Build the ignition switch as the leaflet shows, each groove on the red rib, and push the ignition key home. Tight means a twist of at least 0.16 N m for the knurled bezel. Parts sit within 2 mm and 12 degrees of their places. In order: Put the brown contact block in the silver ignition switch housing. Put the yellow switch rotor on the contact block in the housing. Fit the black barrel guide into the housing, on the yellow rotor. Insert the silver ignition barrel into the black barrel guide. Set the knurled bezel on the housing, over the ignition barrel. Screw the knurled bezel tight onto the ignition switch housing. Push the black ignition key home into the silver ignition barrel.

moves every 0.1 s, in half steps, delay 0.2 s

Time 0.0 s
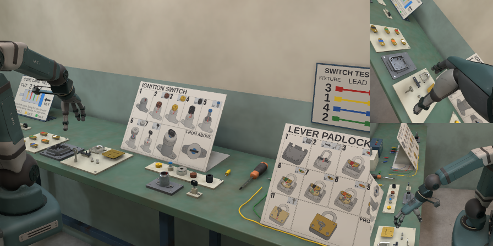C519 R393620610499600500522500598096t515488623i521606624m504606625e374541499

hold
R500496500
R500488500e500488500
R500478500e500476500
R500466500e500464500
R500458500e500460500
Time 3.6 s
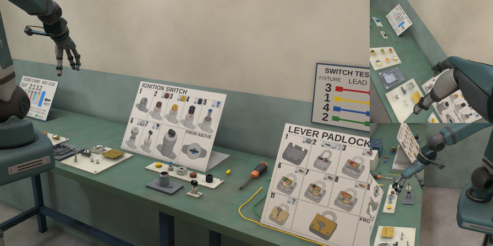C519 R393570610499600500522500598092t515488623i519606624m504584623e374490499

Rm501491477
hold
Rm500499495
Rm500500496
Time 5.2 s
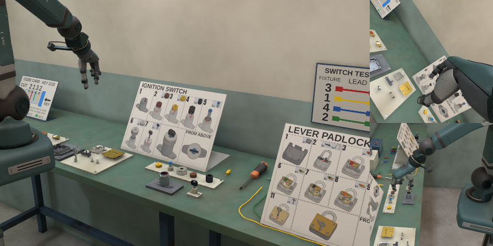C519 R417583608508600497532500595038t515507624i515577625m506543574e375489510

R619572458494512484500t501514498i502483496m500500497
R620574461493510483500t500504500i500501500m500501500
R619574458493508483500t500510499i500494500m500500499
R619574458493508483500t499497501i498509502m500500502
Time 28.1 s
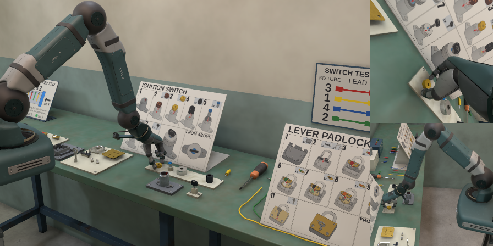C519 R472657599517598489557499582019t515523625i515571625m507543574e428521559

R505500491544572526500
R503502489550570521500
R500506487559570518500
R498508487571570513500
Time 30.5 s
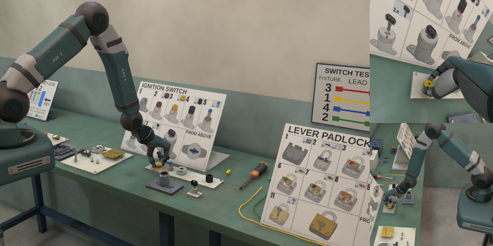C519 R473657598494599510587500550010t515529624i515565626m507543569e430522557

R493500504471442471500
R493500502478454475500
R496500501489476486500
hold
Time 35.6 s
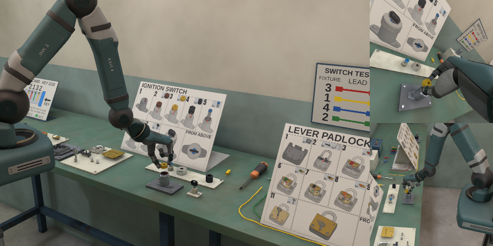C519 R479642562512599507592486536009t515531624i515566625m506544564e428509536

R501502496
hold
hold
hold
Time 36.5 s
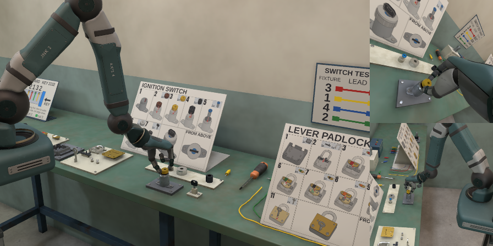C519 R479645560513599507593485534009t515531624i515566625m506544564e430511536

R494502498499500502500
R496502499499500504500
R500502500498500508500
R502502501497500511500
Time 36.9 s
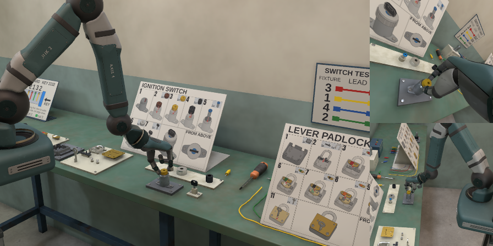C519 R479645560512599507593486534009t515531624i515566625m506544564e430511536

R504502501496500513500
R506504502495500515500
R506504502496500513500
R504502501498500508500
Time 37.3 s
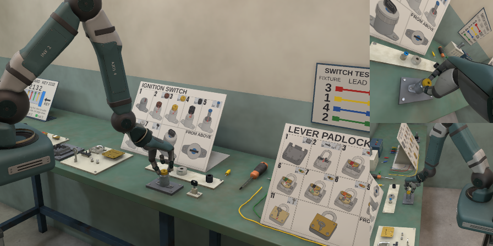C519 R479646560503600504594496534009t515531624i515566625m506544564e429510536

hold
hold
Rt500504499i501495499
Rt500501500i500498500
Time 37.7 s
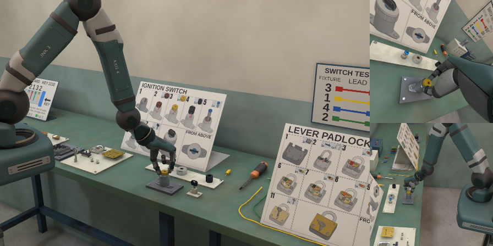C519 R479646560500600503594499534009t515531624i515566625m506544564e429510536

Rt500499500i500501500
Rt500497500i500503500
Rt500495500i500505500
Rt500488500i500510500m500499504
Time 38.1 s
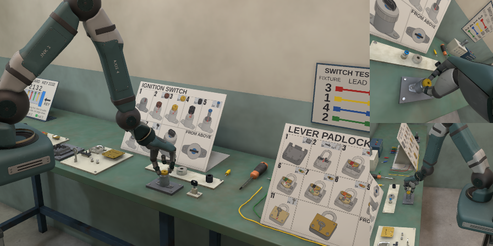C519 R479646560500600503594499534012t515529625i515568625m506544564e429510536

Ri500505500m500500506
Rt500494500m500500506
Rm500500506
hold
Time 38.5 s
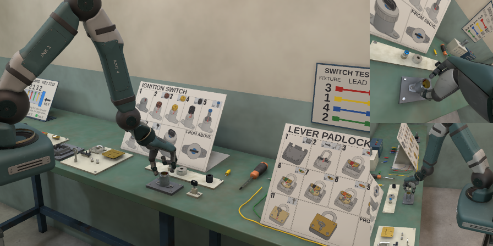C519 R479646560500600503594499534025t515519625i515575625m506544569e429510536

R502498501
R508488500498496499500
R518478503494492498500m500500501
R539472510487480494500
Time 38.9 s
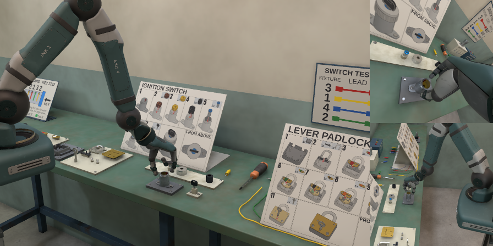C519 R480646560500600502594499534025t515519625i515575625m506544574e429510536

R560474516478470489500
R580484520473460486500
R587492522468456482500
R591502523468452476500
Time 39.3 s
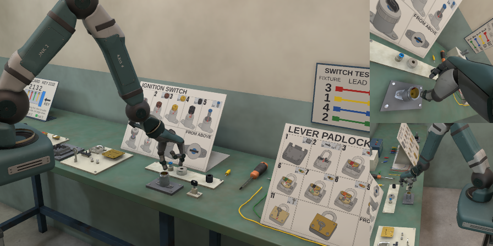C519 R489641562506599492587499549025t515519625i515575625m506543574e428508535

R587512522469452472500
R576524519471458471500
R562532515477466472500
R543534511484476476500
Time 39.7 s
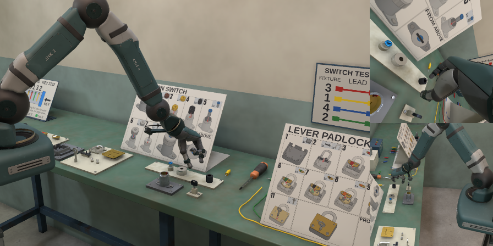C519 R508642566528593475567500575025t515519625i515575625m506543574e434515538

R527532506491484483500
R513528504495492490500
R506522502497496495500
R502514501
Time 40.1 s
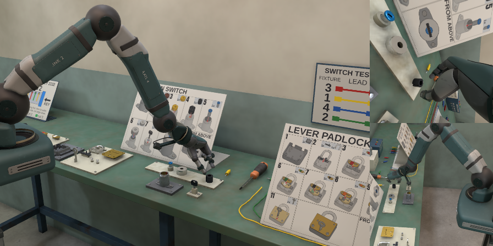C519 R517648568545584471554500584025t515519625i515575625m506543574e441523541

hold
hold
hold
R498510499t500503500i500498500
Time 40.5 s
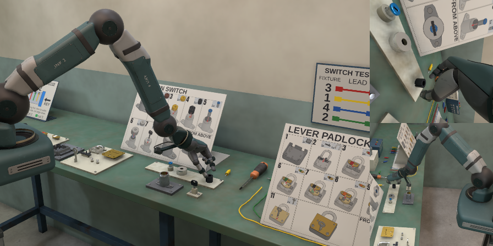C519 R518650568546584471553500585025t515519625i515575625m506543574e443526542

R498522499t500507499i500494499m500500498
R498528499t500502500i500499500m499500500
R500526500t500506499i500495499m500500499
R500516500t500501500i500499500m500500501
Rt500505499i500495499m500500498
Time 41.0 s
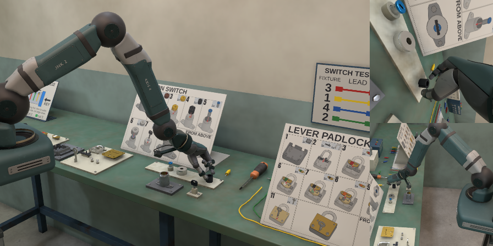C519 R517654568546584471553500585019t515523624i515571625m506543573e444529542

Rt500498501i500501501m500500501
hold
Rt500503501i500498501
Rt500506500i500495500
Rt500507500i500494500
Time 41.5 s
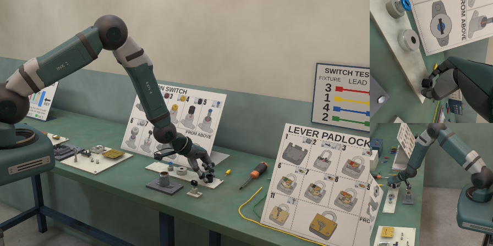C519 R517656568546584471553500585018t515524625i516570626m506543574e445530543

Rt500506500i500494500
Rt500501499i500498499
Rt500504498i500495498m500500498
R500500500503504503500m500500497
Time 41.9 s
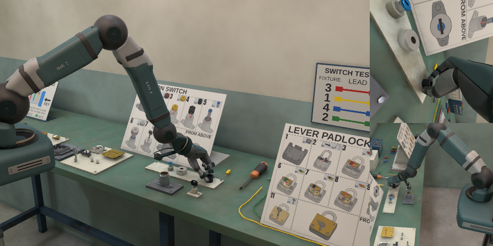C519 R517656568546584471553500585010t515529625i515566626m506543574e445530543

R504498499515522519500t500506499
R509496498529544536500m500500497
R509496497536556540500
R507496496538558534500
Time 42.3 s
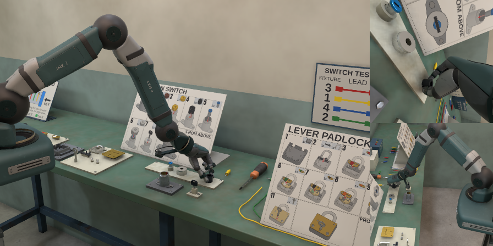C519 R518656568531591474565499576010t515529624i515565625m506543571e445530542

R506498495538560528500t501505499m500500498
R506500493537560522500
R503502490539558516500
R502500492540558512500
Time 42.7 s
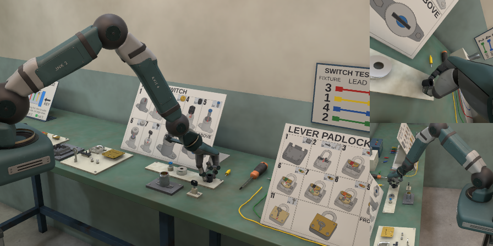C519 R518656568506599490588500547010t515530625i515565625m506544569e445530540

R500500492541558508500
R498502491544558505500
R497504491551560498500
R494506492556560494500
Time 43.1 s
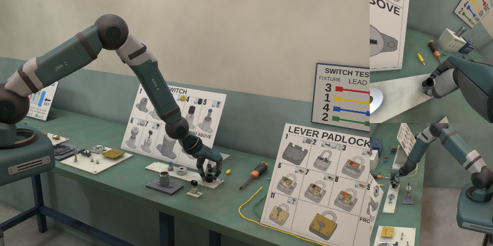C519 R518656567499598518600499507010t515530625i515565625m506544568e446530538

R492508491563558483500
R490510491567554478500
R492508493547534483500
R497504497521514492500
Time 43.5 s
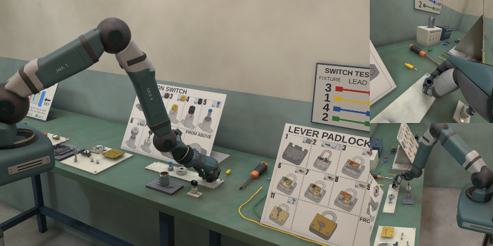C519 R518656567520582553594499466010t515530625i515565625m506544568e448532537

hold
hold
Rt500504499i501496500
Rt500501500i500499500
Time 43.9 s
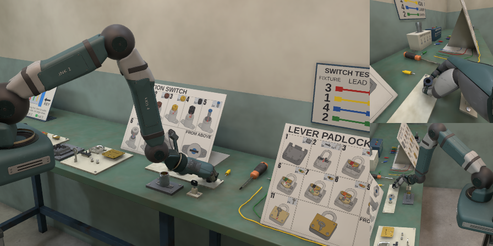C519 R517656567531572562590500456010t515530625i515565625m506544568e450536537

Rt500499500i500501500
Rt500497500i500503500
Rt500495500i500505500
hold
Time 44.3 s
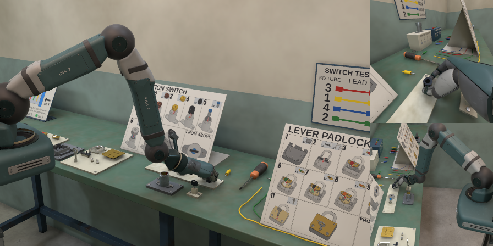C519 R517656567531572562590500456012t515528625i515567625m506544568e450536537

Rt500496500i500501500m500500502
Ri500500499m500499503
Ri500500499m500500505
Ri500501500m500500502
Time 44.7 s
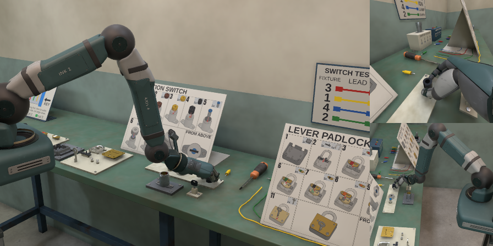C519 R517656567531572562590500456018t515524625i515570625m506543570e450536537

R499500502493496502500m500500502
R505496506463474512500m500500502
R510492509435450522500i500499500
R509490511425436519500m500501501
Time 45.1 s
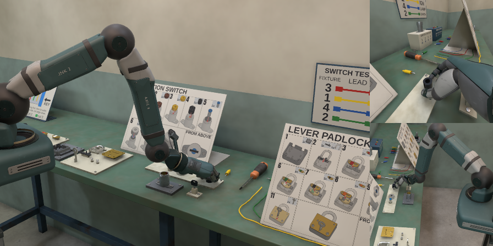C519 R517657567524579557593499462019t515523625i515572625m506543573e449535537

R505494510432430511500
R503496509441430503500
R501498511447432497500
R499498510452432488500
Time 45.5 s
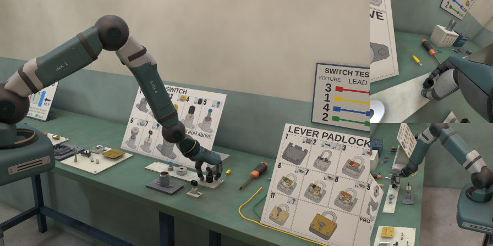C519 R518656567500598522600499503019t515523625i515571625m507544574e447530538

R497500510453430482500
R495500509455430476500
R493502508457432470500
R490504505456432460500
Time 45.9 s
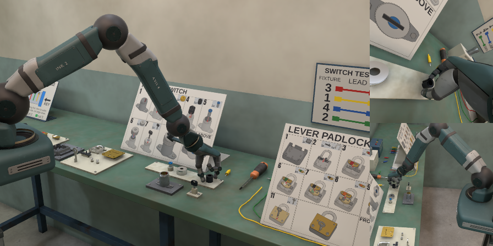C519 R518656568511598485583499555019t515523625i515571625m507544574e446530540

R488504505457436454500
R491504503472460467500
R498502501489484486500
hold
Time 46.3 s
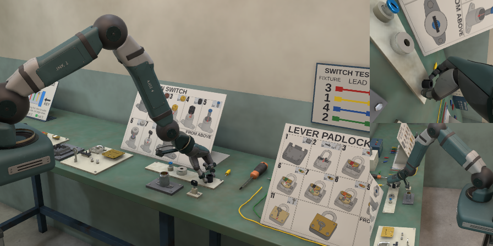C519 R517656568545584471554500584019t515523625i515571625m507544574e445530543

R500500500500500500500
hold
R500500500t500506500i500496500
hold
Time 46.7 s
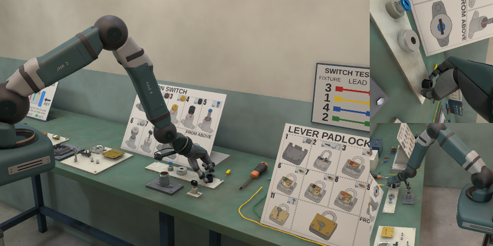C519 R517656568547584471553500585019t515523625i515571625m507544574e445531543

Rt500506500i500496500
Rt500505500i500496500
Rt500505500i500496500
Rt500501499i500499499
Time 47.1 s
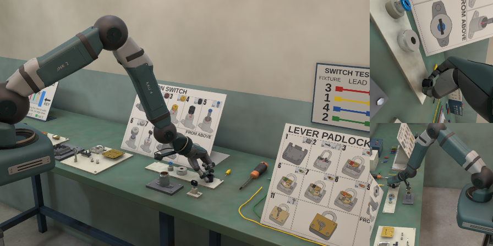C519 R518656568547584471553500585012t515529625i515567625m507544574e445531543

R500500500503504503500t500503499i500497499m500500498
R504498499515522519500m500500497
R509496497529542536500t500505499i500495500m500500497
R510496495536554540500m500500497
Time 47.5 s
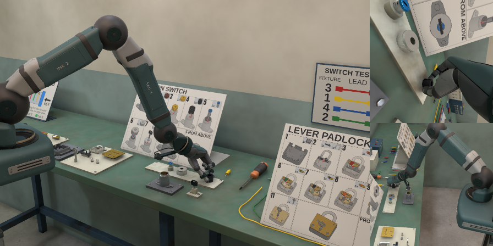C519 R518656568541587472558499582010t515530625i515566625m507544572e445530543

R508496494536558534500m500500497
R506498495536558527500i501496499
R506498495537558522500
R504500493537558517500
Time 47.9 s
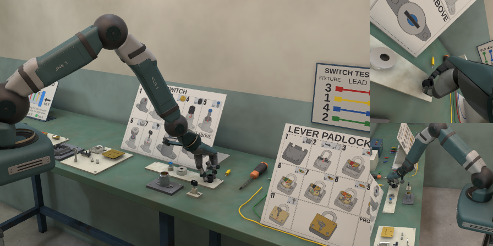C519 R518656568509599487585500553010t515530625i515566626m507544569e446530540

R503500490538556513500
R498502491541556508500
R498502491543558504500
R497504491548558500500
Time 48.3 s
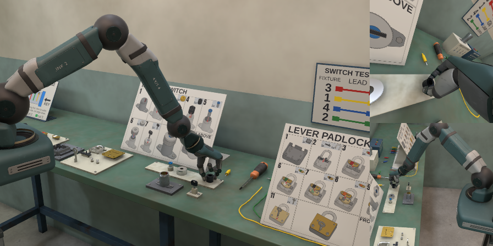C519 R518656568498599513599500515010t515530624i515566626m507544569e446530538

R497504491552558495500
R492506491560558489500
R492508491561552483500
R494506492542534485500
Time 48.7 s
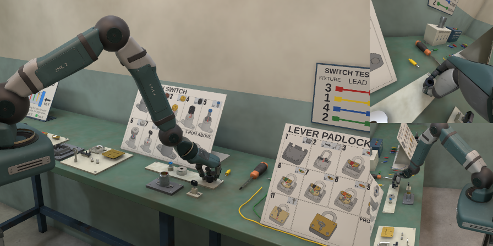C519 R518656567513588546596499474010t515530624i515566626m507544569e448531537

R497502497519514493500
R500500500
hold
hold
